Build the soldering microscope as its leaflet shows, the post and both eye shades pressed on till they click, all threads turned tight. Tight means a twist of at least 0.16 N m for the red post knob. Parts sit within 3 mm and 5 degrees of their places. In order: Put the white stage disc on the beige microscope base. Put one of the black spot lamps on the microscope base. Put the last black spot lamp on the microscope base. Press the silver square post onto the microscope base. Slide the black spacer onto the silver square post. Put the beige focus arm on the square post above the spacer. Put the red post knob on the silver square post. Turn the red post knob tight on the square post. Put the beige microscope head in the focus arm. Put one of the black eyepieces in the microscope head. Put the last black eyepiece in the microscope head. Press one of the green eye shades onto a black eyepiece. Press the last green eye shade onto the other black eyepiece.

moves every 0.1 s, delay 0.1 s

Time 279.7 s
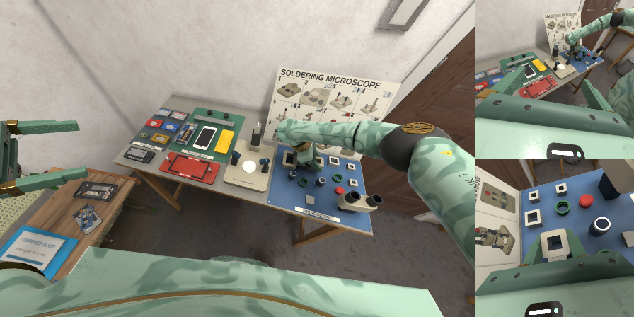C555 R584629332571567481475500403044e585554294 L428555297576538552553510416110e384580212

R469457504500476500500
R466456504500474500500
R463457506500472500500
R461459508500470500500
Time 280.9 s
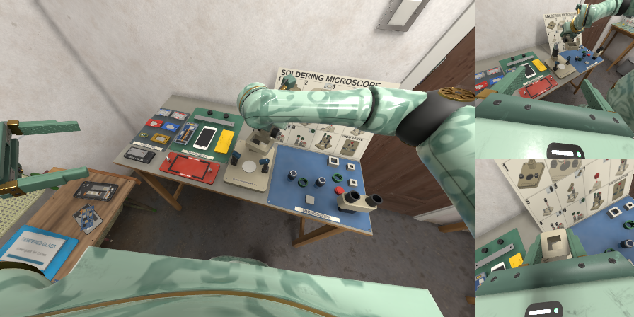C555 R532588353538568562586499449044e581542298 L428555297576538552553510416110e384581212

R478502514500484501500e497505500
R492508505
R499509501500498500500
R499506500
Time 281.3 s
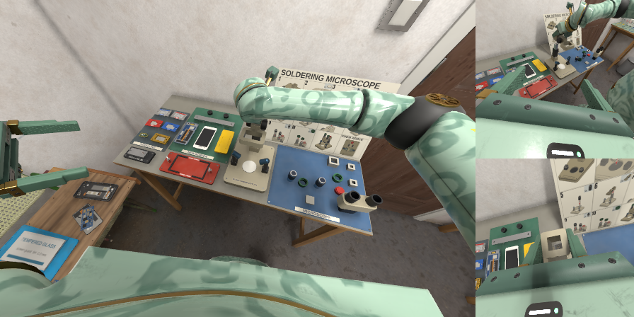C555 R522589360521568570596500471044e579544298 L428555297576538552553510416110e384581212

R500503500
R500501499499500501500
hold
hold
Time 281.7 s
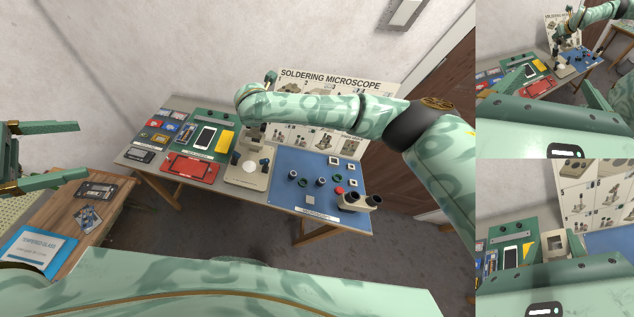C555 R522591361521568571596500472044e579545298 L428555297576538552553510416110e384581212

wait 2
R500501500
R500503500
R501504499499500500500
R501504499
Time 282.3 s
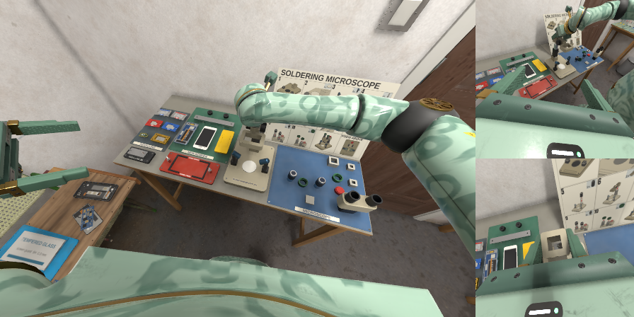C555 R522592361520568570596500472044e578546298 L428555297576538552553510416110e384581212

R501504499
R500504500499501500500
R500504500
R500503499
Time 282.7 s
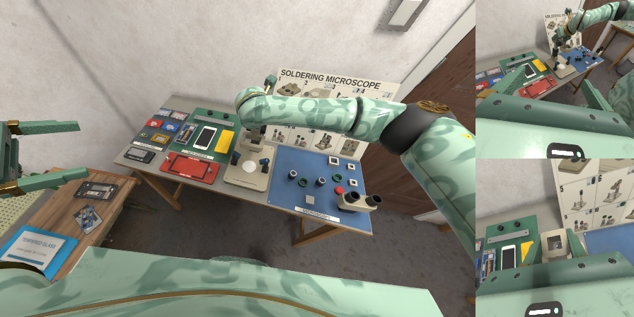C555 R522594361521569570596500472044e578547298 L428555297576538552553510416110e384581212

R500503498
R500504499
R500504499
R500503499
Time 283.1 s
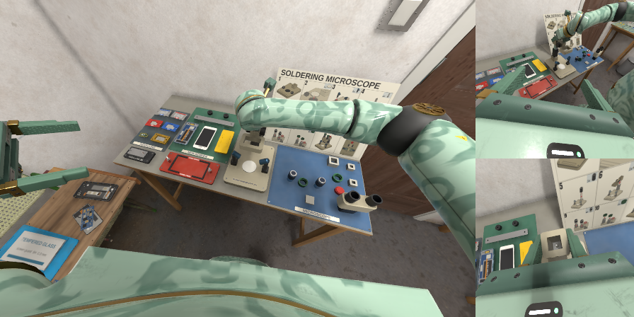C555 R522596361521569570596499471044e578548298 L428555297576538552553510416110e384581212

hold
R500499499
hold
hold
R500506499
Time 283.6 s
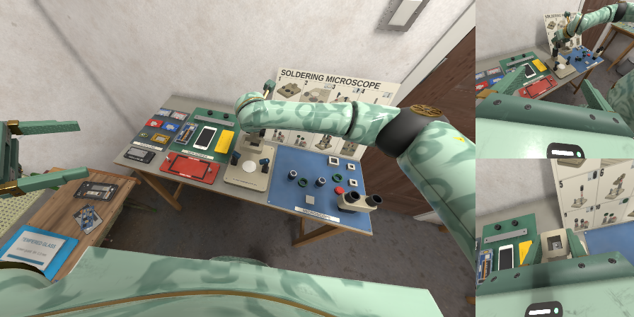C555 R522597361521569570596499471044e578549298 L428555297576538552553510416110e384581212

R500514499
R500515499
R500512498
R500508498
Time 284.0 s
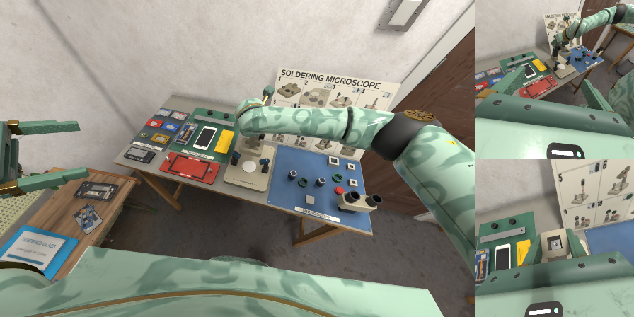C555 R522602361521569570596500471044e577551297 L428555297576538552553510416110e384581212

R500506499
hold
hold
hold
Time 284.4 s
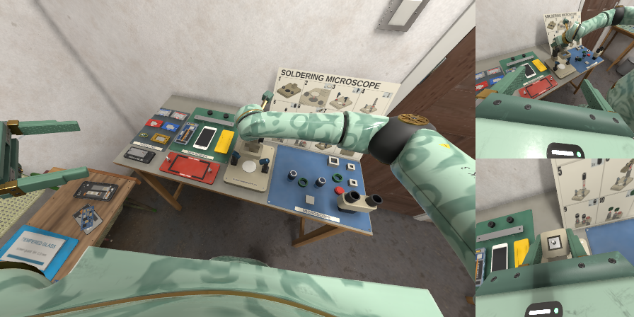C555 R522605361521569570596499471044e577553297 L428555297576538552553510416110e384581212

R500499499500500500510
hold
hold
hold
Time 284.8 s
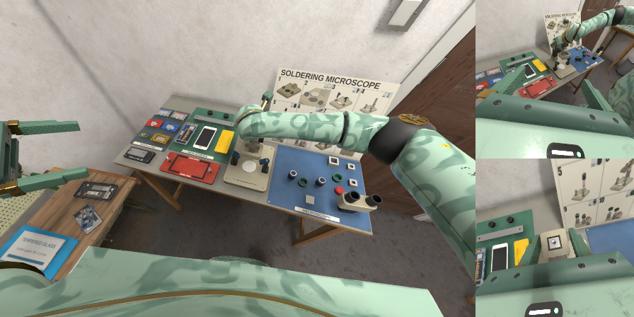C555 R522605361521569570596499472054e577553297 L428555297576538552553510416110e384581212

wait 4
R501500499
hold
hold
R500500500
hold
R500498498
R498490493
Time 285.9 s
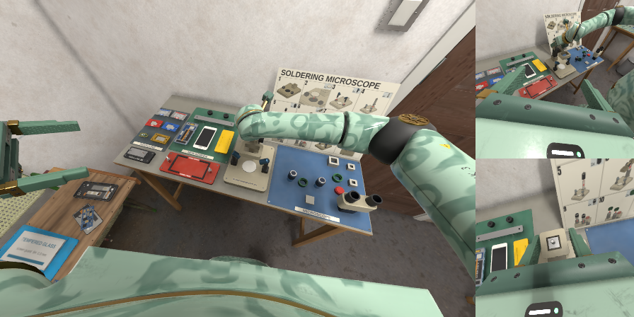C555 R522605361521569569596499471054e577553297 L428555297576538552553510416110e384581212

R498481487500501500500
R503476479499506501500
R511477475497513503500
R524486475495522506500
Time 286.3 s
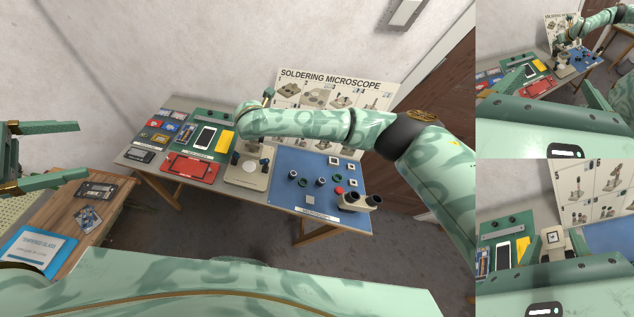C555 R522598355523569568595500468055e578550297 L428555297576538552553510416110e384581212

R533497476494529508500e509489500
R537501477493533508500
R537502477493533508500
R537502476493534509500
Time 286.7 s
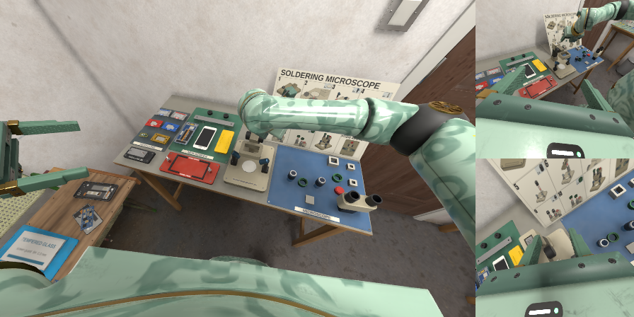C555 R534595345538577550575506434054e583546297 L428555297576538552553510416110e384581212

R536503476494534509500
R537505476494535510500
R536508476495535510500
R536510476497536510500
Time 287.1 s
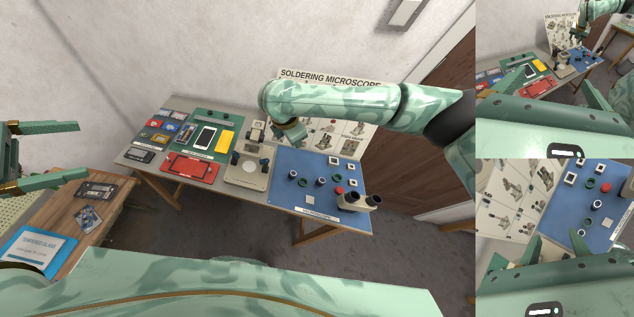C555 R550597335545587522533507406054e592538295 L428555297576538552553510416110e384581212

R536513476499536511500
R537517476501536511500e539508475
R537520477502536511495
R537524478504537511500
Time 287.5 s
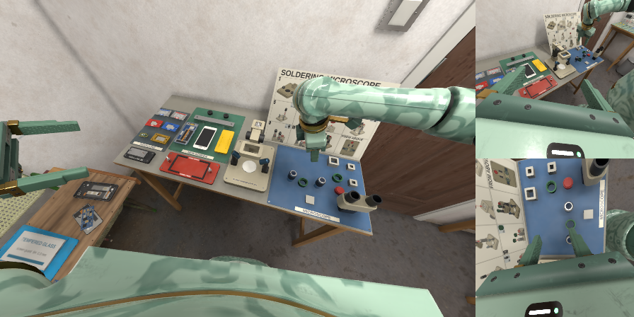C555 R566603324535594499479507403054e607538286 L428555297576538552553510416110e384581212

R536527479506537510500
R536529479507537510500
R536528480507536510500
R535527482507534509500
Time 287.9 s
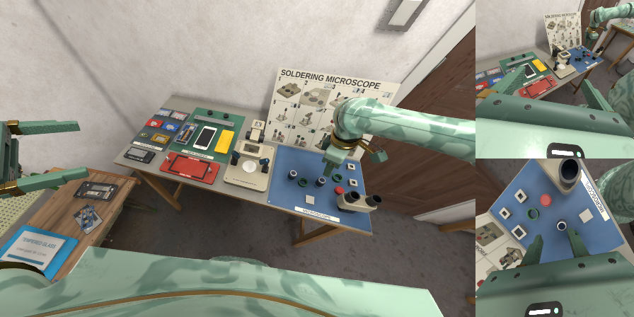C555 R582614315517598492429507430049e623544269 L428555297576538552553510416110e384581212

R531524484507531508500
R522517488505522505500
R513510493503513503500
R507505497502507502500
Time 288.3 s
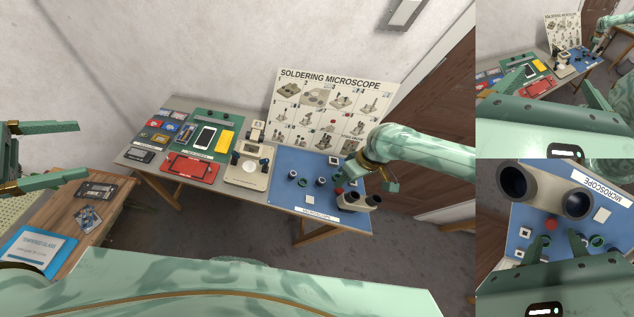C555 R594625308503600498405502468049e632547253 L428555297576538552553510416110e384581212

R504503498501504501500
hold
R501501499
R500500500500500500500
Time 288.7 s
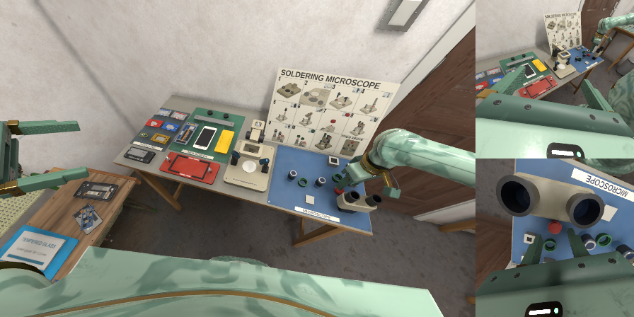C555 R597626306501600499403501476049e634547250 L428555297576538552553510416110e384581212

hold
hold
hold
R500510499
R500520499
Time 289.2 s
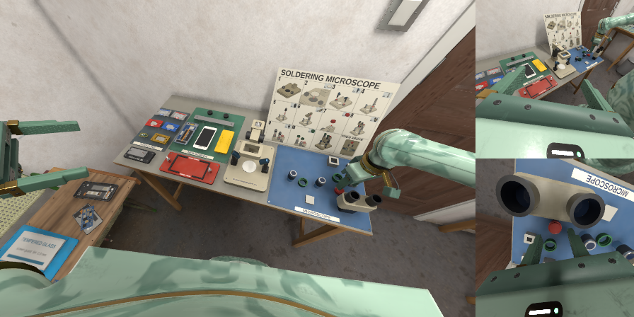C555 R597627307501600499403501476049e634547250 L428555297576538552553510416110e384581212

R500523499
R500521500
R500516500
R500510500
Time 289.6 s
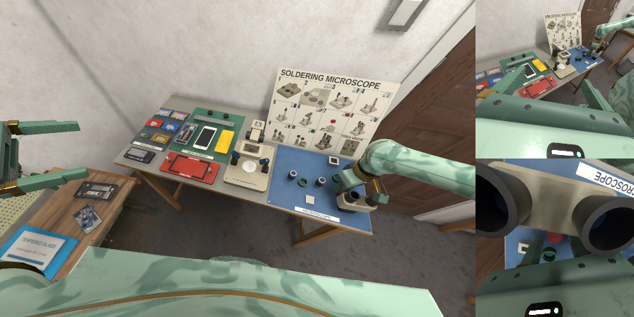C555 R597637306501600499403500476049e632551251 L428555297576538552553510416110e384581212

hold
R500501500
hold
R500499500500500500460
R500499500500500500460
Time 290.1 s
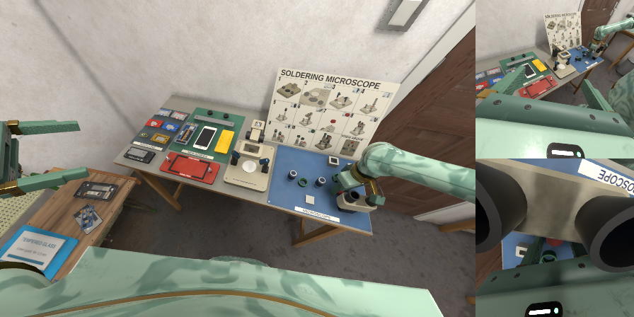C555 R597639306501600499403500476049e632552252 L428555297576538552553510416110e384581212

R500499500500500500460
hold
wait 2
R500489499
R500478499
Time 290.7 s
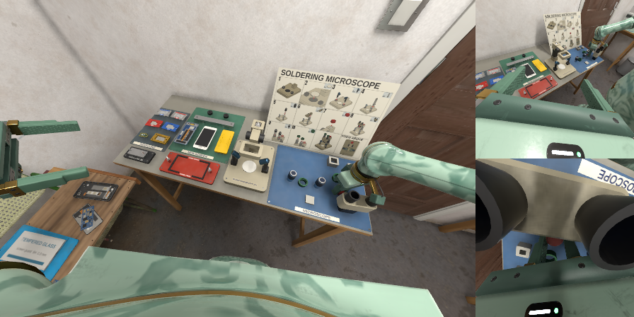C555 R597638306501600499403500476030e632552252 L428555297576538552553510416110e384581212

R499471500500499500500
R496470502500496500500
R487473508499485500500
R477478515499472500500
